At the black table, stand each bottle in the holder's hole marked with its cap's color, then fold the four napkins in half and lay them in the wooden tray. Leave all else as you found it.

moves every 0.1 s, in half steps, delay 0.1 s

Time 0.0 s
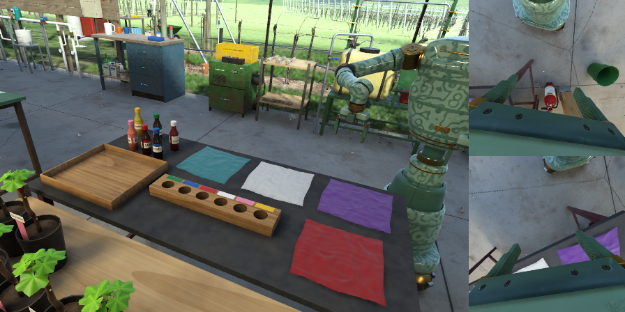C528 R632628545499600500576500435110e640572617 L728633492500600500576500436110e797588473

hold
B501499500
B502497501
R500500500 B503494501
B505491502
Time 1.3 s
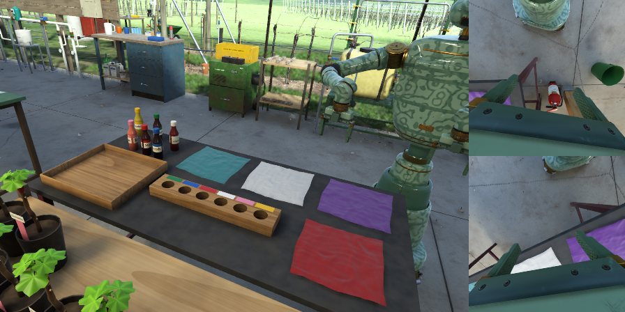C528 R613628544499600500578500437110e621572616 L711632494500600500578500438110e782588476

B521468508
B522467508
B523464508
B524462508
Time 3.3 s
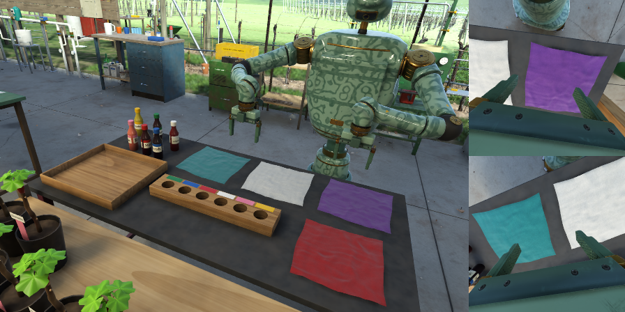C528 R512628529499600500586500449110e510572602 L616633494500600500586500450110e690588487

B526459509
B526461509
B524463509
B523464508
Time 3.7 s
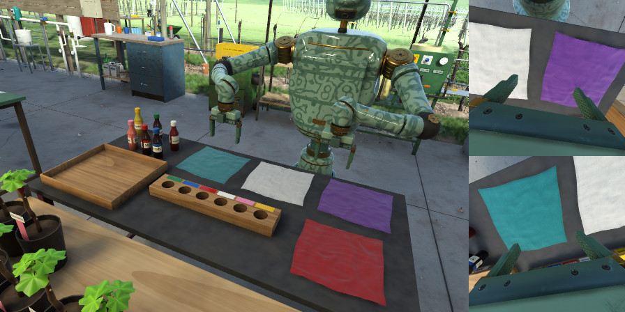C528 R492628525499600500588500452110e488572597 L597633493500600500588500452110e671588487

B521466507
B520468507
B519470507
B517472507
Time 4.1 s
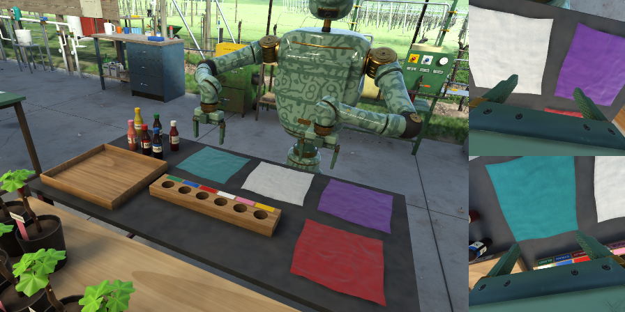C528 R475628520499600500589500454110e466572592 L581633491500600500589500455110e652588487

B516475506
B515477505
B513480504
B510483504
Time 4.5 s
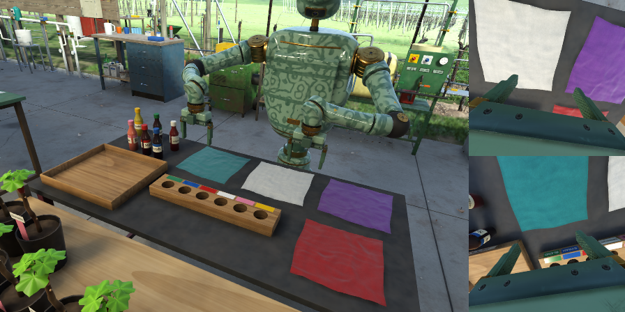C528 R465628517500600500590500456110e456572589 L571633489500600500590500456110e644588487

B509486503
B507489503
B506491502
B504494501
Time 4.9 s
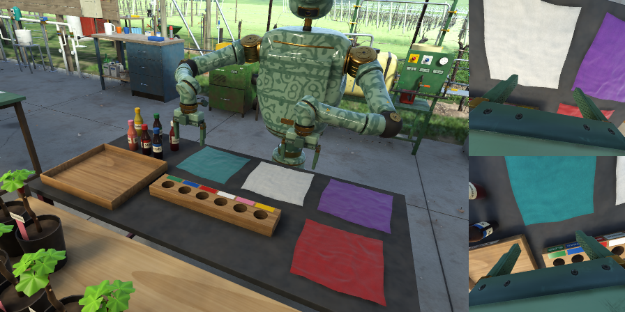C528 R459628515499600500590500456110e449572587 L565633489500600500590500457110e638588487

B502497500
hold
hold
hold
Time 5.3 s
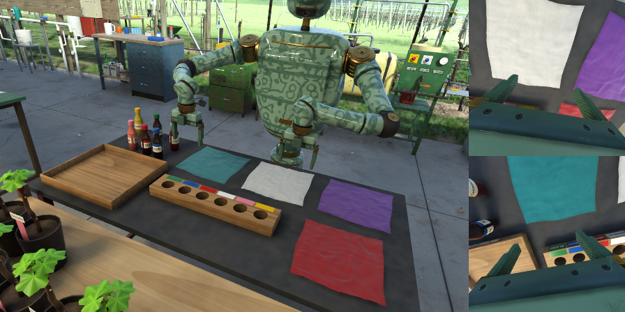C528 R458628515499600500590500456110e447572587 L564633488500600500590500457110e636588487

hold
R501492511498502501497 L508498494497508504500
R502484523495504503490 L517498490496516506493
R501476535491504504500 L526496485494522512500
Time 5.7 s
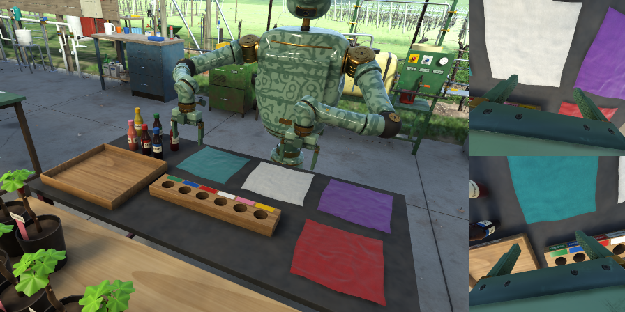C528 R458626517498600498589500455100e446571590 L566632487498600498587501451105e639589488

R498474543490504507494 L531496481493526514493
R498474547490506507500 L534496477493530514500
R496474548489508505493 L532496478493530514495
R494476547487508506500 L532496478493530514500e554508525
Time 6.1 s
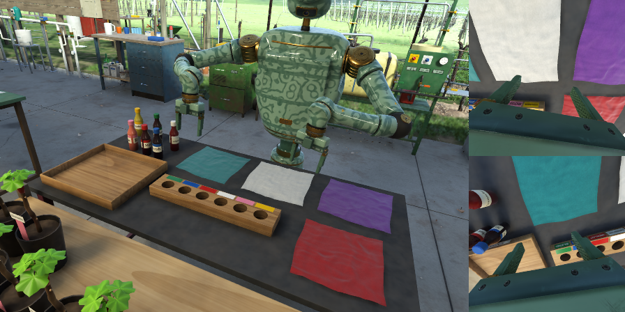C528 R457621526494599491588501452087e443568600 L572632483488599496576507436093e648590491

R493480550488506508492 L532496478492530515496e556506529
R491484551490506507500 L533496480491530513500e554498525
R488486550489508505493 L533494480493530512495e551492524
R488488550487508506500 L532494478493530514500
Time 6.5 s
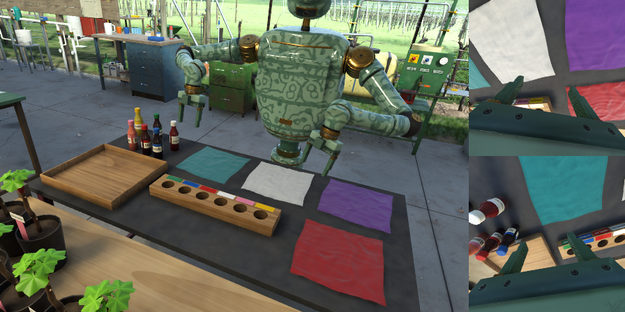C528 R455617538487597481584501446072e443560618 L580631478475597494556510418084e664590498

R486492551488508508495 L532496478493530514495
R484496550488508508500 L534496479493530512500
R481500549487508510497 L534494479491530513496
R479502550487508510500 L533494480492530515500
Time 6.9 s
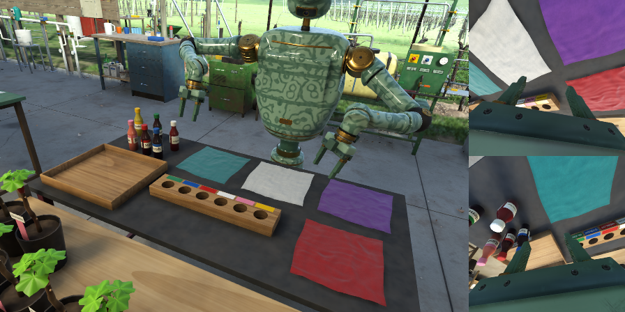C528 R452616548480594473581500442064e445553630 L586630474465594496537510408075e672587502

R477504550487510510497 L533496480493530514495
R475508550487510510500 L534496479493530514500
R476512547489508510497 L535494481491530513495
R475514545489508510500 L534494482491530513500
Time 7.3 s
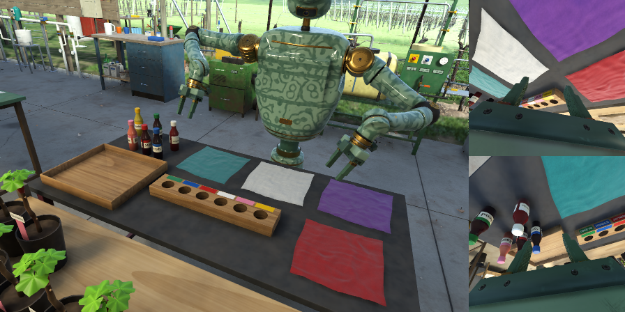C528 R446617559471589466577501436058e450542642 L594629469454589501514508401065e680583507

R472514544489510510500 L531494481493530514497
R472516540491508509500 L531496481493528512500e512496512
R476516533490506507497 L528496485494524510500
R482514526494506505500 L522496490495518509500
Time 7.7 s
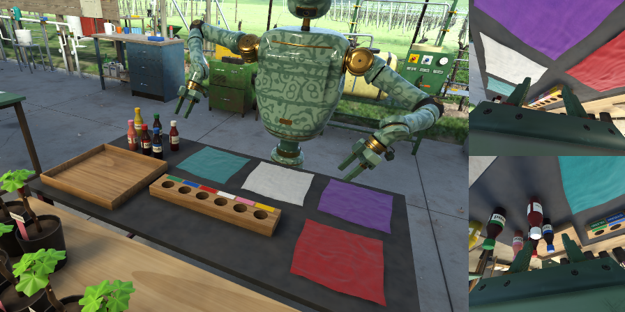C528 R441621568463584461573500431055e454535648 L601628465446584507492503400062e684580510

R487510519495504504500 L516496492496514506500
R494504510 L507500497
L502500499498502501497
L500500500500500500500
